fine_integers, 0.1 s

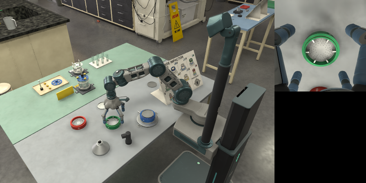R 478 404 78, -1 -1 -100, 0 100 -1, 138, tips 0 -78 157, 78 0 158, 0 78 158, -79 0 157. Base. Camera -385 1005 1063, 58 -55 -61, -70 -71 -2
47840,40402,7753,-5,-31348,192,13756,0,-7821,15744,7839,0,15751,0,7835,15757,-7877,0,15735,0,0,0

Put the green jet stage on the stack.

48668,41412,6236,-28,-31446,56,13728,0,-7802,15749,7817,0,15740,0,7814,15745,-7801,0,15716,7,1,-3
